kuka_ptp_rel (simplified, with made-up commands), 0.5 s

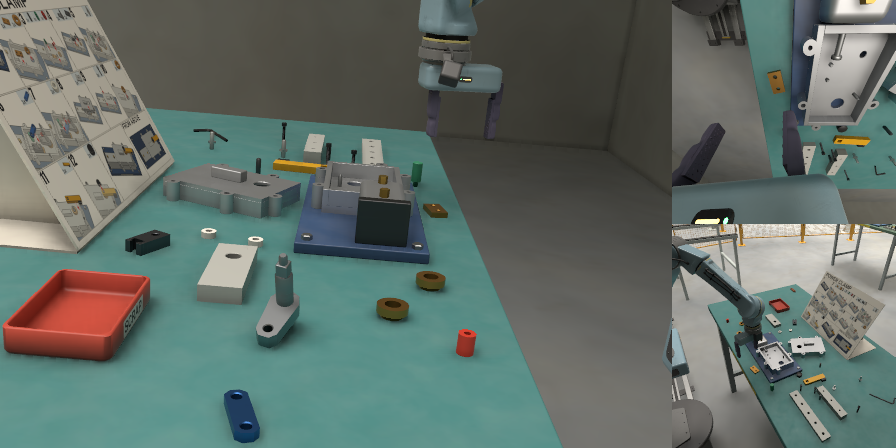R joints 28 30 -13 100 -9 60 17, 460 -312 127, -1 -1 -100, 98 22 -1, 72. Torso joints 505. Base. Camera 573 727 317, 1 -95 -31, -100 -4 8

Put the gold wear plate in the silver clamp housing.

PTP_REL {A1 -0.14, A2 0.59, A3 -0.07, A4 0.01, A5 0.17, A6 -0.30, A7 0.41}
